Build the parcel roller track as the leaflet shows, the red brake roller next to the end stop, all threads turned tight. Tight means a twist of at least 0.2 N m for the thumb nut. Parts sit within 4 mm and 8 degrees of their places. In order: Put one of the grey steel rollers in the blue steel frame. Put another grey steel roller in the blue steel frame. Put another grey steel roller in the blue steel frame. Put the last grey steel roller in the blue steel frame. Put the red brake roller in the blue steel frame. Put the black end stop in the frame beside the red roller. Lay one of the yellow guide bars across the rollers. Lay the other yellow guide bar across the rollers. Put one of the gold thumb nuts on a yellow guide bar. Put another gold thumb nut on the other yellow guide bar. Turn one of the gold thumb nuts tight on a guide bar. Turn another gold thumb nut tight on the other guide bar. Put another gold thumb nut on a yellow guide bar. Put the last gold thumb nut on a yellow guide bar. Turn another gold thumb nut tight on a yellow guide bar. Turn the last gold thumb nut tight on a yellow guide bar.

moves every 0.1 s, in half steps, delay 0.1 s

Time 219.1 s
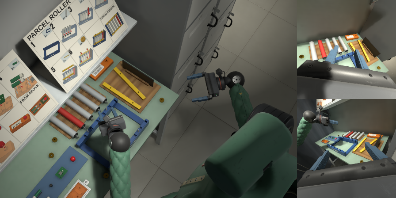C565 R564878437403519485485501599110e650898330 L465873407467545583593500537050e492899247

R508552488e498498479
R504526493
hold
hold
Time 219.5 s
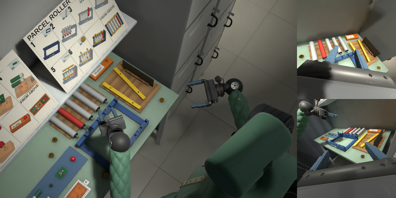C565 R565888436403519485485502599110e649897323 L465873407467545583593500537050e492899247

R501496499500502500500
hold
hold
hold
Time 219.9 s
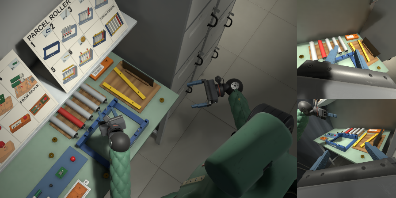C565 R565888436403519486486502599110e649897323 L465873407467545583593500537050e492899247

hold
R500496497
R500494494
hold
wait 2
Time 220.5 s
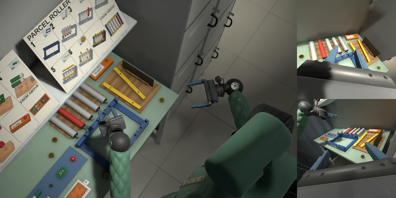C565 R565887435403519486486502599110e649897323 L465873407467545583593500537050e492899247

B500497500
B501488500
B503476500
B505464500
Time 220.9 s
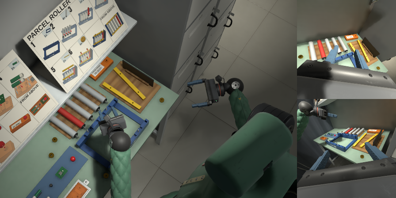C565 R567887438403519486486501599110e652897327 L467873409467544583593500537050e495899251

B506456500
B506451500
B505452500
B505456500
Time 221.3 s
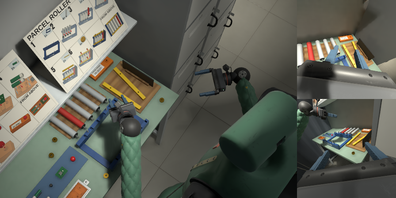C565 R577888454403519486486502599110e660897339 L478873425467545583593500537050e503899263

B504464500
B503477500
B501489500
hold
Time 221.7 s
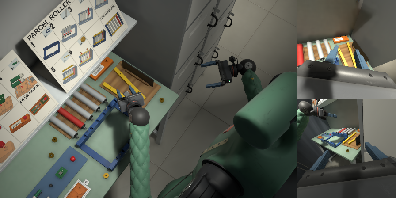C565 R585887464403519486486502599110e668897350 L485873436467545583593500537050e511899274

hold
R503498500
hold
hold
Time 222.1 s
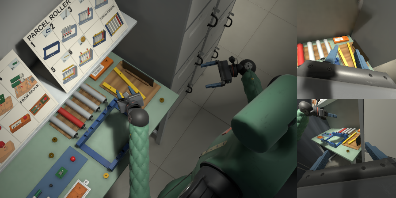C565 R584887464403519486486502599110e669897351 L485873435467545583593500537050e512899275

hold
hold
hold
hold
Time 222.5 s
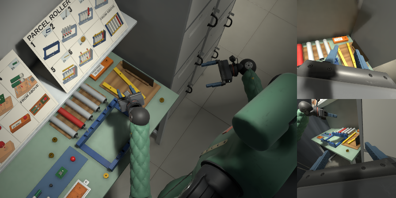C565 R585887464403519486486502599110e669897351 L485873436467545583593500537050e512899275

L495498493494514497500
L490502491488528495500
L476504481484542488500
L470508473479550481500
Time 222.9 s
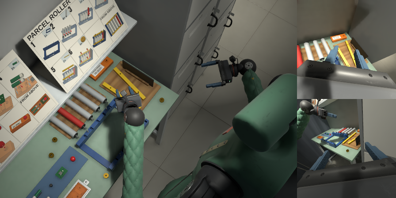C565 R585887464403519486486502599110e669897351 L483874434482551584598499521050e495893271

L467508468479552473500
L474506469484544461500e390424476
L476504470489538452500e431450486
L485500475494532444500e463472493
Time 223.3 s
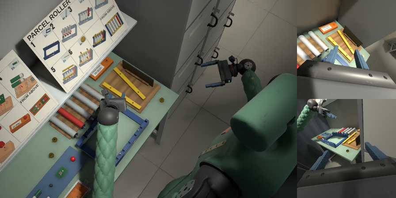C565 R584887464403519486486502599110e669897351 L477876429517560578598479494050e473879266

L486496479502524432500e490492496
L485490484513516426500e524518500
L479490484526508421500e565546502
L472488483542502436500e597564507
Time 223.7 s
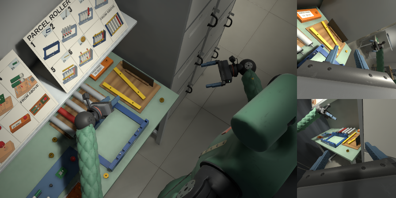C565 R584887464403519486486502599110e669897351 L473875425554539574575438478050e471877264

L465492482561494471500e617572511
L461498481571486511500e620568520
L461502481570480539500
L461502484561474555500
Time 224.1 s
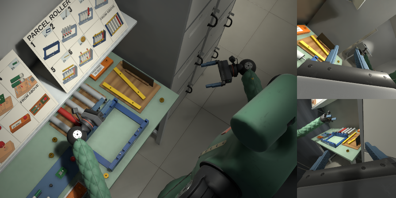C565 R584887464403519486486502599110e669897351 L465874421555498584568443454050e492890265

L461506484556470564500
L461506484551466565500
L462506482549464566500
L464506483546460566500
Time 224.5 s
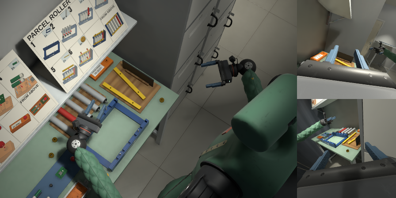C565 R584887464403519486486502599110e669897351 L455876417538482591592504462050e516900272

L464506483543456566500
L467508483539452565500e588522555
L467508483533450568500
L467510483523454570500
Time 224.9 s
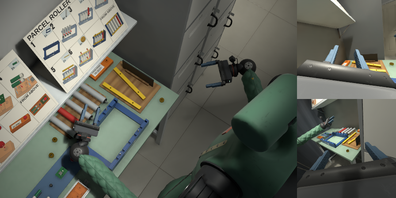C565 R585887464403519486486502599110e669897351 L449878414521471593588546494050e530904279

L465516482512460576500
L469522483492474577500
L471530484473490578500
L475532483457502574500
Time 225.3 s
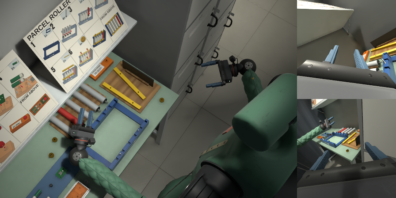C565 R585887464403519486486502599110e669897351 L442883411516481597544589510050e533904283

L478534483450510570500
L482534484445514566500
L482534484444514565500
L481534483442512567500
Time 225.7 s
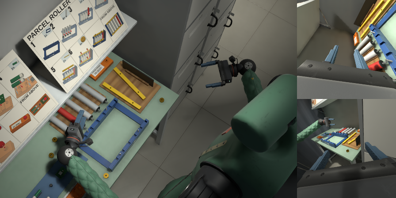C565 R584887464403519486486502599110e669897351 L438890409523520595503598479050e516900271

L478538480443508569500
L473538479444504571500e422460464
L471540479446500572500e442470480
L466538480447496571500e459480495
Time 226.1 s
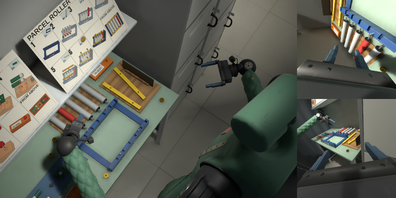C565 R584887464403519486486502599110e669897351 L431899405501566575453567442050e494890258

L463538478448490572500e476490505
L462534479453484570500e494502519
L465532482455480567500e509510529
L468532487463480556500e513514533
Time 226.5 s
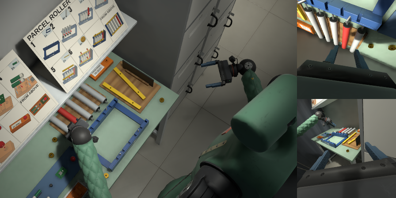C565 R584887464403519486486502599110e669897351 L424906401464578551439521424050e491889258

L470540494480488531500e510510525
L473550500e505506518
L475548504
L483536504
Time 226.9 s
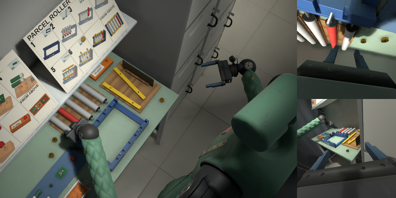C565 R584887464403519486486502599110e669897351 L418917401446575538442500418050e493890263

L493516502
hold
L503496500499500501500
R503498500
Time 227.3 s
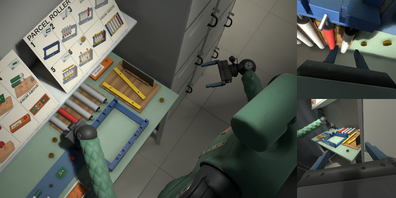C565 R584887464403519486486502599110e669897351 L416919401446575538442500418050e493890264

hold
hold
hold
L501498501
L503498503
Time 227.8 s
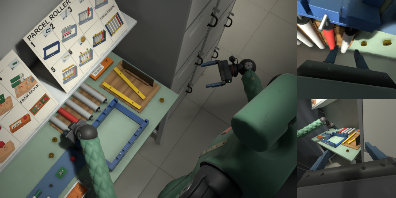C565 R584887464403519486486502599110e669897351 L416919401446575538442499418050e493891264

hold
hold
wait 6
L489506509
L475514518501500501500
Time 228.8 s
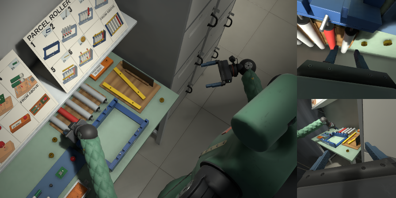C565 R584887464403519486486502599110e669897351 L417919401446575538442499418050e493891264

L470520521e492502533
L471524520
L475524518
L477524517
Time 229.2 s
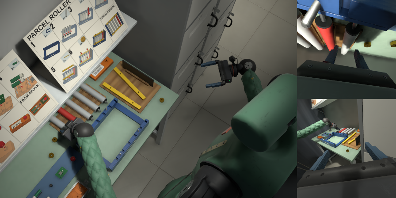C565 R584887464403519486486502599110e669897351 L410925406445575538442500418050e491891271

L481526512
L483522509
L492510506
hold
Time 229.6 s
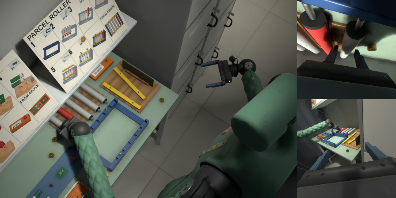C565 R584887464403519486486502599110e669897351 L406930409445575538442500418050e490890274

hold
L501498499500498500460
L501498499500498500460
L500496500500500500460
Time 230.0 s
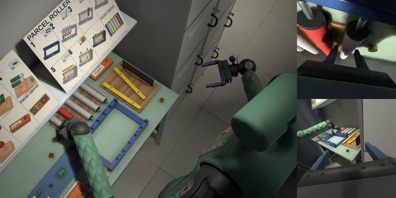C565 R584887464403519486486502599110e669897351 L406930409445575538443500418050e490891274

L501496499
L501496499500500500469
hold
hold
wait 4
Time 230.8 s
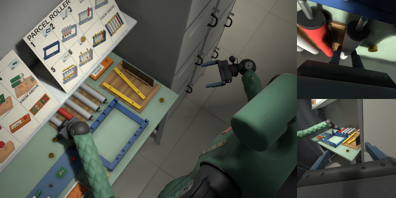C565 R584887464403519486486502599110e669897351 L406930409445575538443500418031e490891274

L503478500
L504458498e496498502
L514430491e495496493
L532420483e499498480
L559436467e515502462
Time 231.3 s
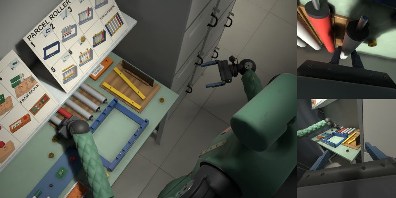C565 R584887464403519486486502599110e669897351 L407923408445575538443500418031e489890273

L583464453e536508446
L598486446e549510437
L601494445e555510436
L601498445e556508438
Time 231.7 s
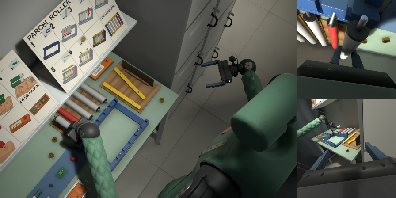C565 R585887464403519486486502599110e669897351 L424914399445575538443500418031e498892259

L599500444e556506438
L598500446e556502438
L596500447e557500441
L587502455e553498448
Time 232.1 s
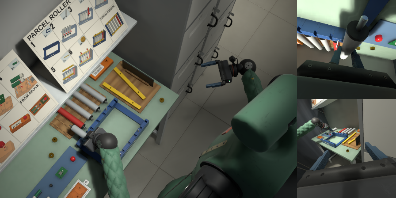C565 R584887464403519486486502599110e669897351 L442915389445575538443500418031e507892248

L573508461e546498458
L547516475e533498473
L526522483e522500485
L511516494
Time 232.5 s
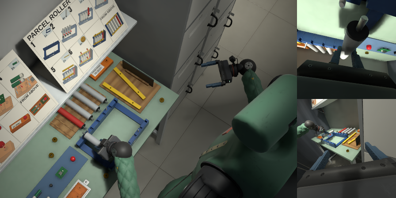C565 R585887464403519486486502599110e669897352 L457917380445575538443500418031e518892238

hold
hold
L501496499
hold
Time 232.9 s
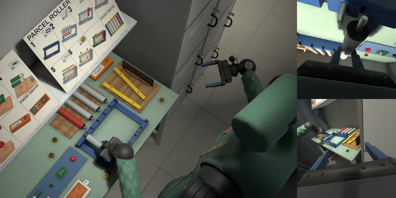C565 R584887464403519486486502599110e669897352 L458919380445575538443500418031e518892238

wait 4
L500508500
L497518500
L499522499
L501518499
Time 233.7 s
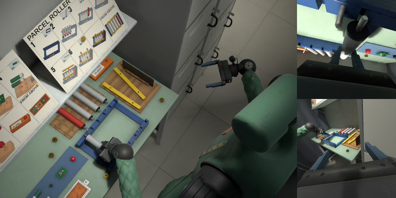C565 R584887464403519486486502599110e669897352 L457922380445575538443499418031e519892238

L503518500
L503516500
L501508499
L503500497
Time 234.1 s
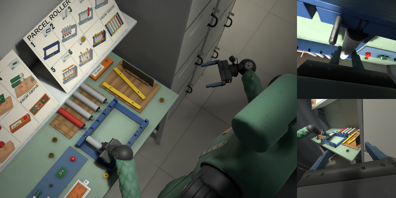C565 R584887464403519486486502599110e669897352 L457926380445575538443500418031e519892238

hold
hold
L501498499500500500510
L500498500500500500508
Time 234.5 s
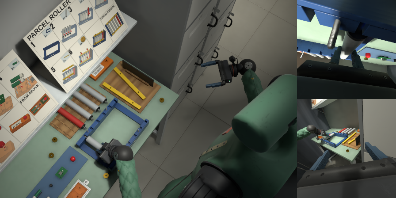C565 R584887464403519486486502599110e669897352 L457926380445575538443500418031e519892238

hold
L503498500
L503494500
L503478500e502502504
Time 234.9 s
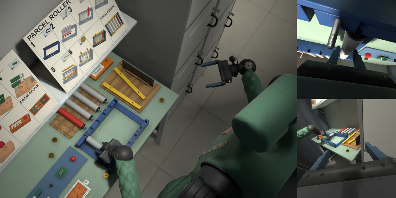C565 R584887464403519486486502599110e669897352 L457926380445575538443500418039e519892238

L499458504500500500511e493502510
L487442526e479508535
L472438555e462514566
L457454583e456520593
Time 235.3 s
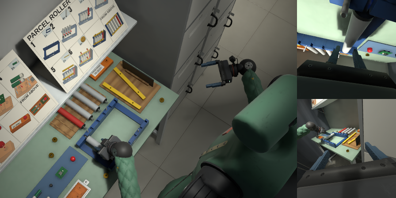C565 R585887464403519486486502599110e669897352 L454916385445575538443500418050e515893244

L451476599501500501500e456518606
L449490605e459516611
L450494603e462510611
L451496602e463506609
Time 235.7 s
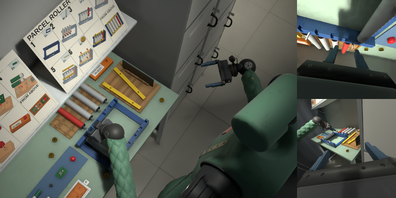C565 R584887464403519486486502599110e669897352 L445913404445574538443500418050e509896261

L451500599e464500605
L456506581e469498588
L464512564501500501500e478496569
L474522541e487498545
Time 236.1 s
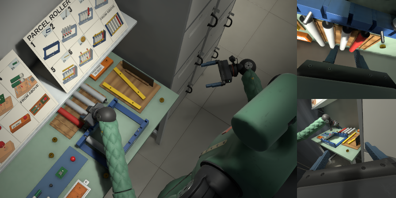C565 R584887464403519486486502599110e669897351 L435915425445574538443500418050e501896285

L481526524e493498526
L490516508e496498513
L499504501e499498507
Le500500503
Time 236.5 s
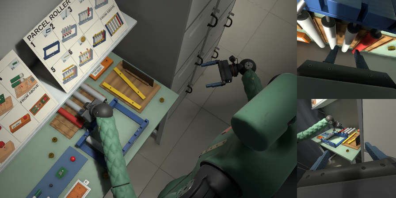C565 R585887464403519486486502599110e669897351 L432919428445574538443500418050e501896288

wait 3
L500498497
hold
hold
L500496497
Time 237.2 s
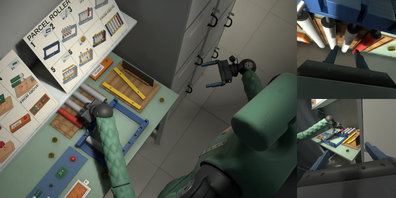C565 R585887464403519486486502599110e669897351 L432919428445574538443500418050e501896288

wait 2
L492506503
L483518509
L477526514
L474530514
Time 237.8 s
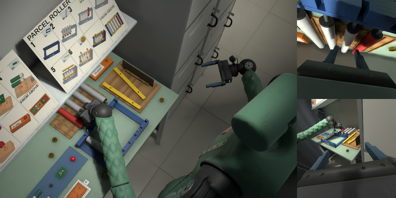C565 R585887464403519486486502599110e669897351 L430921429445574538443500418050e500896289

L474526514
L479522511
L483518509e497498519
L488516508e499498518
